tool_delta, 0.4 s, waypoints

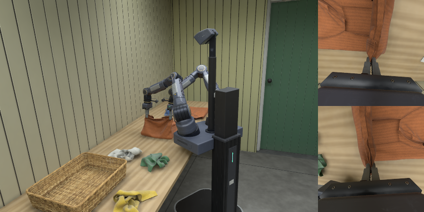R 67 647 1857, -14 98 -12, 38 17 91, 3. L -140 649 1947, -9 99 -6, -40 -9 -91, 4. Base. Camera 1612, -1 28 96, 100 5 0

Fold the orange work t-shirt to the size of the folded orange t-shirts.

R499501500500500500497 L500499500500500500498 B560403500
